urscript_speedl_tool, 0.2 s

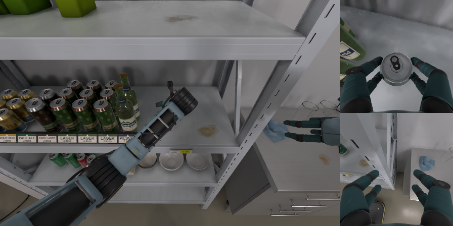R 401 351 286, -9 71 70, 99 0 13, 70, tips 19 -43 131, 19 43 131, -19 43 131, -19 -42 131. L -5 456 489, -21 72 66, 95 0 31, 54, tips 18 36 131, 19 -35 131, -19 -36 131, -19 36 131. Base. Head 0 45. Camera 557, 0 71 70, 100 0 0

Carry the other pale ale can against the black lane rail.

speedl(in_tool([0.000, -0.002, -0.001, 0.00, 0.00, 0.00]), a=5) # right
rq_move(96) # right
set_thumb([0.000, 0.000, 0.000]) # right
set_index([0.000, 0.000, 0.000]) # right
set_middle([0.000, 0.000, 0.000]) # right
set_ring([0.000, 0.000, 0.000]) # right
speedl(in_tool([-0.050, -0.152, -0.061, -0.11, 0.00, 0.10]), a=5) # left
rq_move(164) # left
set_thumb([0.000, 0.000, 0.000]) # left
set_index([0.000, 0.000, 0.000]) # left
set_middle([0.000, 0.000, 0.000]) # left
set_ring([0.000, 0.000, 0.000]) # left
set_base([0.000, 0.000, 0.00])
set_head([0.00, 0.00])
